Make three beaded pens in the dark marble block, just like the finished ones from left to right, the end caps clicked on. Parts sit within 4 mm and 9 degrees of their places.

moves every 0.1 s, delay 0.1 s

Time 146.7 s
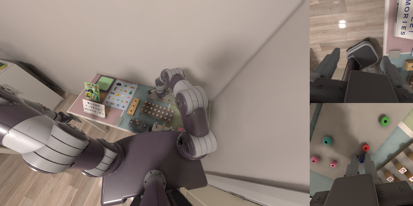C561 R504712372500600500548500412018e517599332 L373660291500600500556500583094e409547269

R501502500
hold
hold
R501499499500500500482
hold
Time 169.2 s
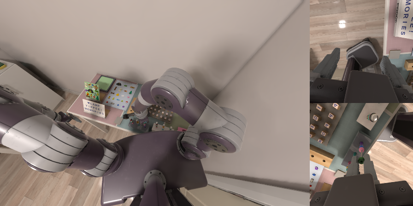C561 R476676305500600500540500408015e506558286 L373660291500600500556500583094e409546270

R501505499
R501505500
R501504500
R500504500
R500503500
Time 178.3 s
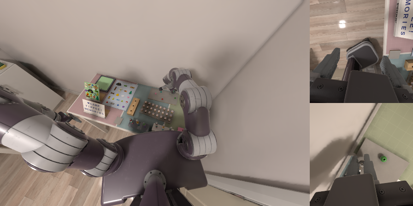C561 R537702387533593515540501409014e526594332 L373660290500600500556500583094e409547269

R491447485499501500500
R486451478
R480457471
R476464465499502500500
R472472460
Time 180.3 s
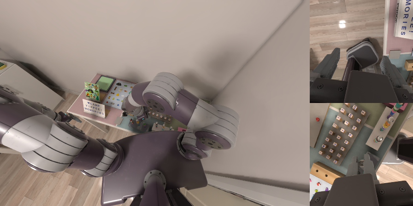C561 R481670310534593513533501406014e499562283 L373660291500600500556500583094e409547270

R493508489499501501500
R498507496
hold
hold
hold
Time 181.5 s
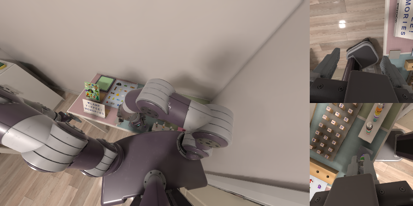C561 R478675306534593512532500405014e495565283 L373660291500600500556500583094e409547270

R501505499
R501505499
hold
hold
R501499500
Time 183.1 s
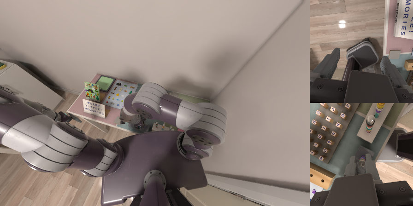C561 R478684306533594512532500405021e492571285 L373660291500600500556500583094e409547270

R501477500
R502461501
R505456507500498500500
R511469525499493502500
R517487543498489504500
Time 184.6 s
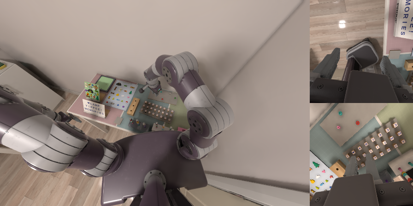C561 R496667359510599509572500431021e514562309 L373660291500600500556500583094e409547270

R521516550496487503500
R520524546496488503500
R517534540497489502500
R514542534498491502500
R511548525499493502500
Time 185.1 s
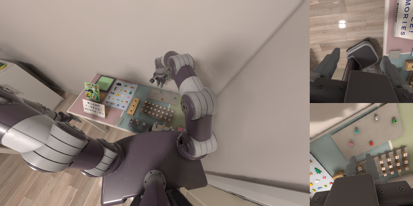C561 R505677383502600502586499448021e520579328 L373660291500600500556500583094e409547270

R508551518499495501500
R506548510
R504540505501499500500
R502527501501499501500
R501517499
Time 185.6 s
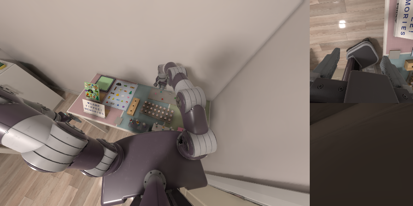C561 R509701392500600499589499455021e521602337 L373660290500600500556500583094e409547269

hold
hold
hold
hold
R500507500
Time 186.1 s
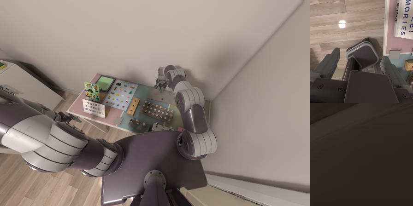C561 R509705392500600500590500456021e521606338 L373660291500600500556500583094e409547270

R500515500
R500517499
R500514499
R500510499
R501505499
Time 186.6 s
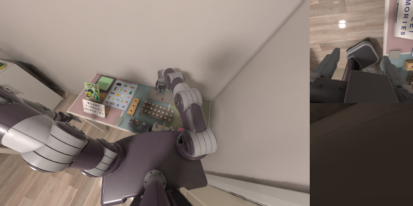C561 R508712392500600499590500455021e521613339 L373660290500600500556500583094e409547270

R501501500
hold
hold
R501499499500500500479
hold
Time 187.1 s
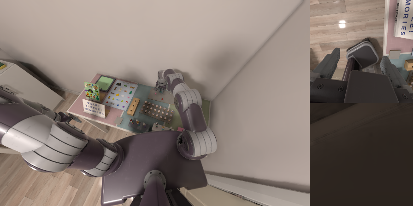C561 R508713392500600500590500455015e521613339 L373660291500600500556500583094e409547270

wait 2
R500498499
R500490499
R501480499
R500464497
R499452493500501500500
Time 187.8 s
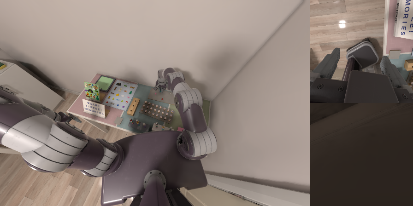C561 R508708392500600500590500456015e521606338 L373660290500600500556500583094e409547269

R496445488
R494446481499502500500
R491450473499503500500
R488456465499504500500 L501499499
R485465457499505500500
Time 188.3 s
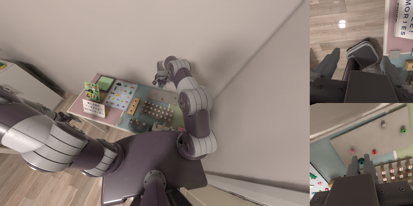C561 R506684385500600501588501453014e520584331 L373660290500600500556500583094e409547270

R484473452499506500500
R482482448499506500500
R481488447499506500500
R481494446498506500500
R480498445498506501500
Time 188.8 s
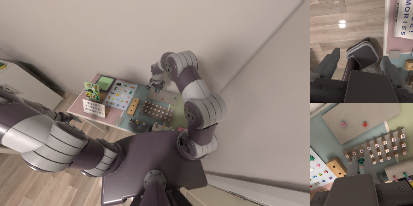C561 R497671361500600501583501444014e516565315 L373660291500600500556500583094e409547270

R480500445499506501500
R480500444499506501500
R481499444499506501500
R481499444499506501500
R480499445499506501500
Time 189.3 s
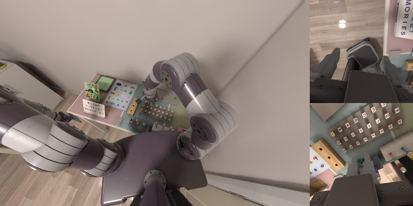C561 R487671333500600501577500436014e511558300 L373660291500600500556500583094e409547270

R481500446499506500500e493496471 Le499500500
R483500451499506501500
R486501459499505501500
R491505473
R496508487
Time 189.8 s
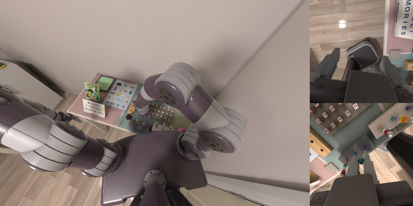C561 R477671307500600501569501428014e507555285 L373660291500600500556500583094e409546271

R499506495
R500502499
hold
hold
hold
R500501499
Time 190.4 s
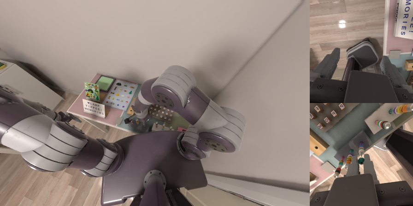C561 R476673305500600500569500428014e506556285 L373660291500600500556500583094e409546270

R500503498
R500505499
R500505499
R501505500
R501505500
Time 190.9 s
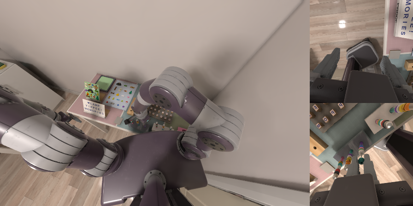C561 R476676305500600500569500428014e505557286 L373660291500600500556500583094e409546270

R501506500
R501506499
R501504499
hold
hold
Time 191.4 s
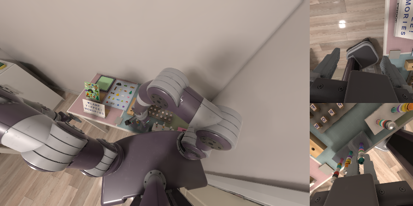C561 R476678305500600500569500428014e503559287 L373660291500600500556500583094e409546270

hold
R501506500
R502512499
R502512499
R501506499500500500510
R501502500500500500507
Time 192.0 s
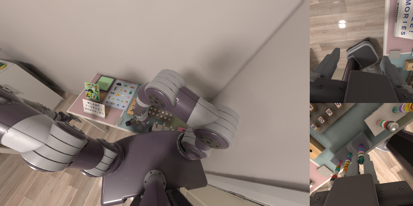C561 R476682305500600500569500428014e502562288 L373660291500600500556500583094e409546270

hold
hold
R501498499
R501490499
R502481501
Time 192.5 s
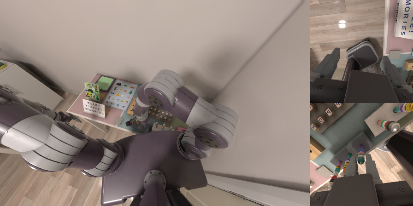C561 R476681305500600500569500428021e502561288 L373660291500600500556500583094e409546270

R506473507
R512471516500498499497
R521480529501496498500
R528492542502494498500
R532499548502493498500
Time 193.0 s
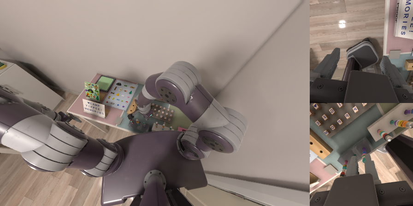C561 R483671316501600501573500431018e510555290 L373660291500600500556500583094e409546271

R533500549503492497500
R533500549503493497500
R533500549503493497500
R534500549503493497500
R534499549504492498500
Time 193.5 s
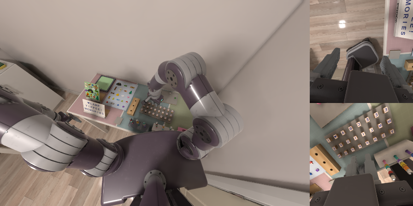C561 R499671341504600505581500441018e517558302 L373660291500600500556500583094e409546270

R533499549504493498500
R533500549504493497500
R533501549503493497500
R533503549503493498500
R533508548503493498500
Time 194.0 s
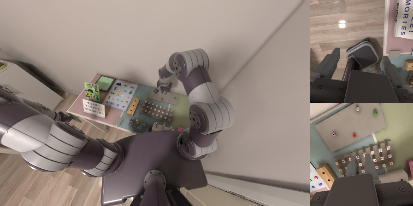C561 R515672366505599509588500452018e524564315 L373660291500600500556500583094e409546270

R532515546504493498500
R528525541504493498500
R525534536503494499500
R520543529503496499500
R515549521502497499500
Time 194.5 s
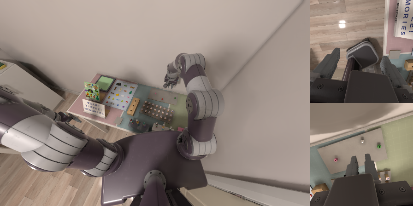C561 R528686386506599514592500462018e530580329 L373660291500600500556500583094e409546270

R509547513502498499500
R504541506
R502529502
R501518500
R500508499
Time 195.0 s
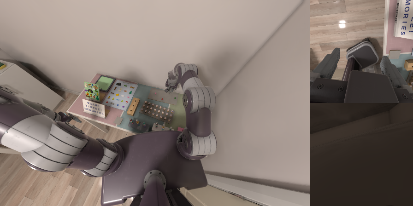C561 R530704390506599515593500463018e531596335 L373660290500600500556500583094e409546270

R500503499
hold
hold
R501506500
R501513500
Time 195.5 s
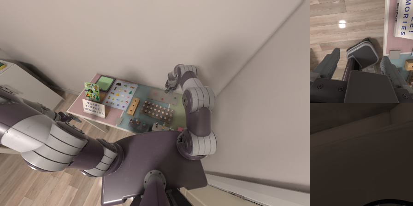C561 R530705390506599516593500463018e531596335 L373660291500600500556500583094e409546270

R501516499
R501514499
R500510499
R500505499
hold
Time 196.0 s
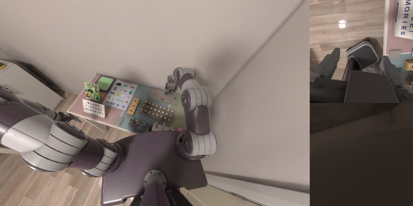C561 R530712390506599516593500463018e531602336 L373660290500600500556500583094e409546270

R501500499
R501499499500500500482
hold
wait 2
R500498499
R501490499
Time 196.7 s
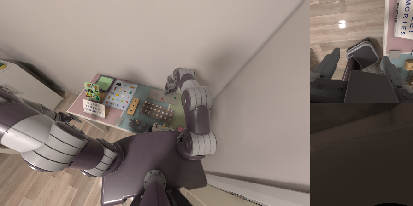C561 R530712390506599515593500463012e531603337 L373660290500600500556500583094e409546270

R500478499
R499461497
R497449494
R493444488500502500500
R489445481499503500500
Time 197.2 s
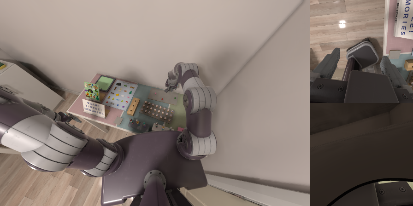C561 R529695389506598516593500463012e530585331 L373660290500600500556500583094e409546270

R484450473499504500500
R479457465499505501500
R475466458499506501500
R472475454499507500500
R470485451499507500500
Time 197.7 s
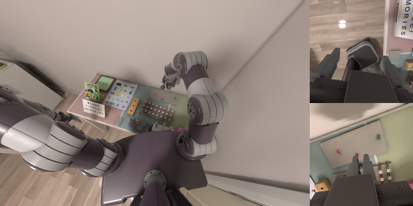C561 R519674373508598516589500455012e524565316 L373660291500600500556500583094e409546270

R468492449499507501500
R468497448499508501500
R468499448499508501500
R468500448499507501500
R468500447499507501500
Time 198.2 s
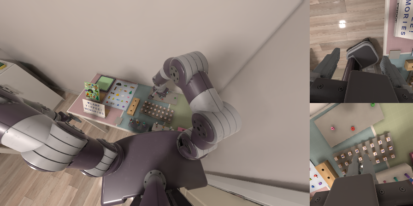C561 R505670350510598515583500444012e518559303 L373660291500600500556500583094e409546270

R468500447499508501500
R468500448499508501500
R468500448499508501500
R469501448498507501500
R472501453498507501500
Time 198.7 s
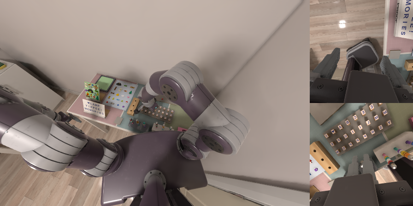C561 R487670321512598514574500433012e509557286 L373660291500600500556500583094e409546270

R477501460499506501500
R485505474499504501500
R492508486
R497507495
hold
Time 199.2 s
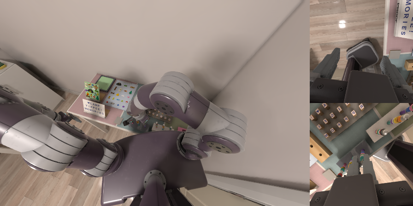C561 R478672307513598512569500428012e505558282 L373660291500600500556500583094e409546271

hold
hold
hold
R501501500
R501503500
R502504500
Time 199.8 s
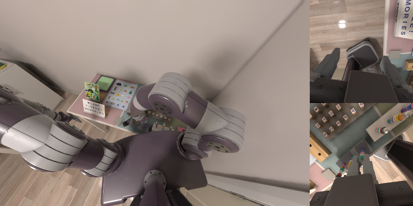C561 R478674307512599512569500428012e504559282 L373660291500600500556500583094e409546270

R502505500
R501505499
R500505499
R501505499
R501506500
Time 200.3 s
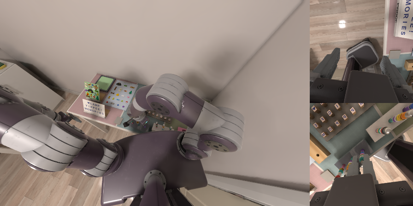C561 R478677307512599512569500428012e503561283 L373660291500600500556500583094e409546270

R501504500
R501502500
hold
hold
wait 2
R501500499500500500510
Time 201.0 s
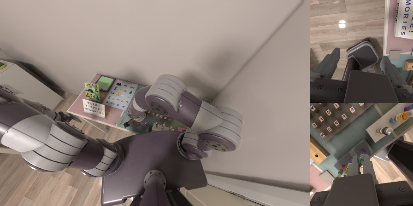C561 R478678307512599512569500428012e502562284 L373660291500600500556500583094e409546270

R501500499500500500506
R500499499499500501500
R499495498496500504500e507496501
R498491497493500507500e511491502
R497489496493500509500e513491502
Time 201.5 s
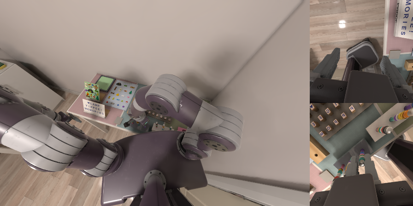C561 R478677306510599509569500428018e503561284 L373660291500600500556500583094e409546270

R497490497493500508500
R499494498
R500497499498500502500
hold
hold
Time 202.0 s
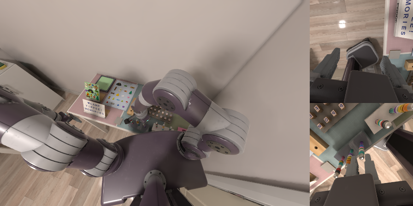C561 R476674305499600500569500428018e507558285 L373661291500600500556500583094e408547270

hold
R501500500500500500482
hold
R501499499
R501499499
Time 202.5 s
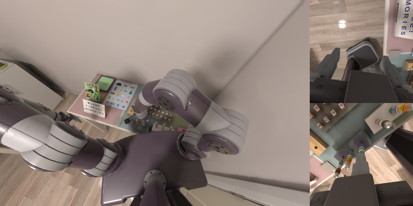C561 R476675305500600500569500428000e507558285 L373661291500600500556500583094e409547270

R501502499
R502507499
R502510499
R502511499
R503511499
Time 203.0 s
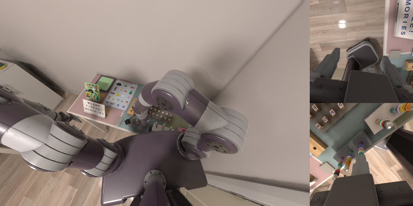C561 R476677305499600500569501428000e506560285 L373661291500600500556500583094e409547271

hold
R503510499
hold
hold
R503502500
R502494500
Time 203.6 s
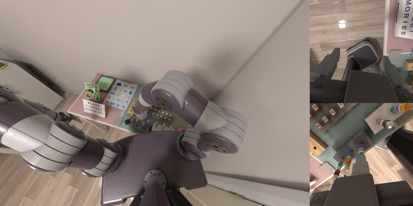C561 R476677305499600500569501428000e506560286 L373661291500600500556500583094e408547271

R501485501
R501476500
R501468499e510477493 Le501500500
R501463499500500500540e509473493 Le501501500
R501469499500500499540e508479494 Le501501500
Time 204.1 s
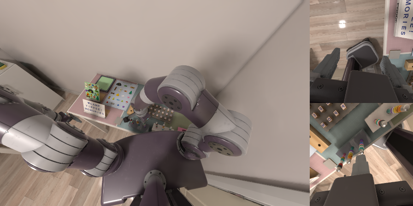C561 R476665305499600500569501428002e511551282 L373661291500600500556500583094e409547270

R501480500500500499540
R501491500500500500527
R501497500500500500500
hold
hold
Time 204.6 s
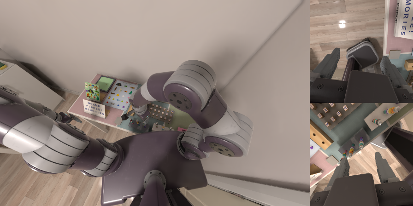C561 R476660305500600500569500428060e513549281 L373661291500600500556500583094e409548270

hold
hold
hold
hold
hold
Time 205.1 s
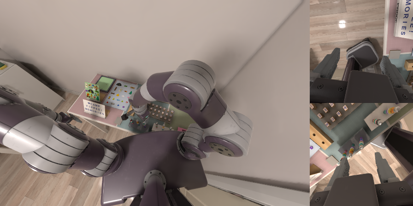C561 R476660305500600500569500428060e513549281 L373661291500600500556500583094e409548270

hold
hold
hold
hold
hold
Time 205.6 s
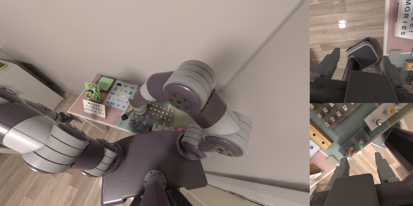C561 R476660305500600500569500428060e513549281 L373661291500600500556500583094e409548270

done
